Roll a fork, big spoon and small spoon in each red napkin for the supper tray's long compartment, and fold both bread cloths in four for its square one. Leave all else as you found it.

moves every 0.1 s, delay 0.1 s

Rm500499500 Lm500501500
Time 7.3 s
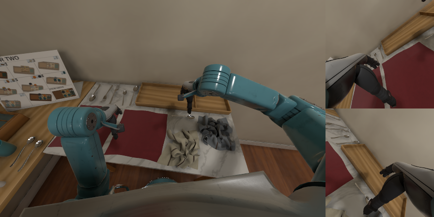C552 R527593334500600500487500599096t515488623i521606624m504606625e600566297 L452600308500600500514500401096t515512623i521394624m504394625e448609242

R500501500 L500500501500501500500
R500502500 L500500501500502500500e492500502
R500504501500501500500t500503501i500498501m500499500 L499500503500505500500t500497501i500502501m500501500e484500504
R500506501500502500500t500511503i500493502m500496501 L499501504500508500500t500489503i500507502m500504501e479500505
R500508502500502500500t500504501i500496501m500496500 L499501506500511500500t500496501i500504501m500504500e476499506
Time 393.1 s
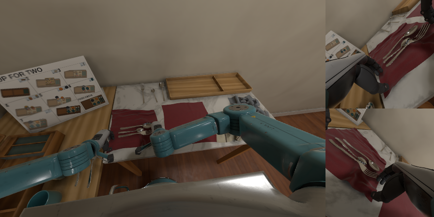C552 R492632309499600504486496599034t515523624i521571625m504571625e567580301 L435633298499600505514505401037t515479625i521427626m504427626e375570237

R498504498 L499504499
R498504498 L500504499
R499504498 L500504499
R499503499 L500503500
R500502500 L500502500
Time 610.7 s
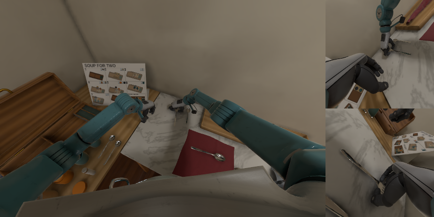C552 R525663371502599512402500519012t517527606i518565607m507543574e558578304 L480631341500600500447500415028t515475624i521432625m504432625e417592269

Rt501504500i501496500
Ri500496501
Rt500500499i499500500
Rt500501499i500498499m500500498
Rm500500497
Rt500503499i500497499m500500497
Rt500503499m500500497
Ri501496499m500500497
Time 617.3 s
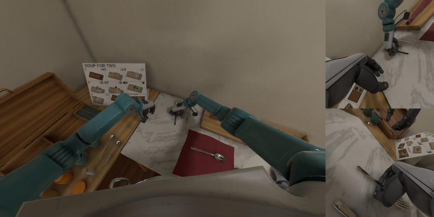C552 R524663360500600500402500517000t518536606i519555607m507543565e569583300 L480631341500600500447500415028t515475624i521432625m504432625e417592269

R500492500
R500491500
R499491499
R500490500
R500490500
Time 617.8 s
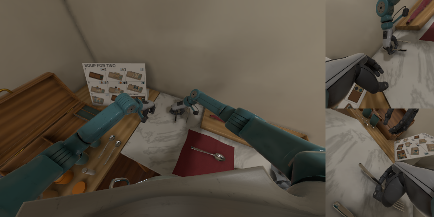C552 R524659360500600500402500517000t518536606i519555607m507543565e572583299 L480631341500600500447500415028t515475624i521432625m504432625e417592269

R500490500
R500491500
R500491500
R500493500
R500496500
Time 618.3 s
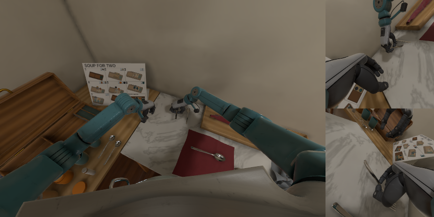C552 R524654360500600500402500517000t518536606i519555607m507543565e576582299 L480631341500600500447500415028t515475624i521432625m504432625e417592269

hold
hold
hold
R500499500
R500497500
R500495500
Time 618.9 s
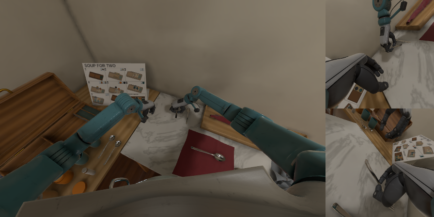C552 R524653360500600500402500517000t518536606i519555607m507543565e577582299 L480631341500600500447500415028t515475624i521432625m504432625e417592269

R500493500
R500492500
R500491501
R501491501
R500491500
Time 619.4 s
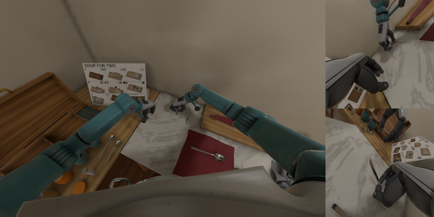C552 R524649360500600500402500517000t518536606i519555607m507543565e579581299 L480631341500600500447500415028t515475624i521432625m504432625e417592269

R500491500
R500491500
R500491500
R500491499
R500492499500501500500e507495501
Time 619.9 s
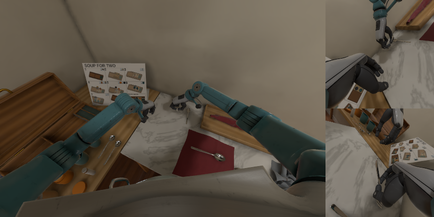C552 R524644360500600500402500517000t518536606i519555607m507543565e581580299 L480631341500600500447500415028t515475624i521432625m504432625e417592269

R500492498
R501491498499502500500
R501491498499502500500
R500491498500502501500
R500492498500503501500t500501500m500501500
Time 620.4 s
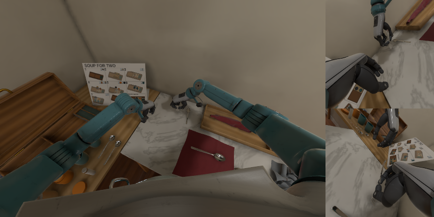C552 R524640359500600500402500520000t518536606i519555607m507543565e585578299 L480631341500600500447500415028t515475624i521432625m504432625e417592269

R501492497500503500500m500501501
R501492497i500499500m500500502
R501492498500502500500t500501501i500500502m499500509
R500492498500503500500t500504501i500498501
R501492498
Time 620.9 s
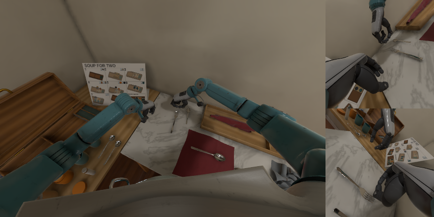C552 R524635358500600500403500525000t518537606i519553608m506543570e589577298 L480631341500600500447500415028t515475624i521432625m504432625e417592269

R501493498500502500500t500505500i500498500
R500494498t500501499i500499499m500500501
Rt500502498i501497498m500500499
Rm500500497
hold
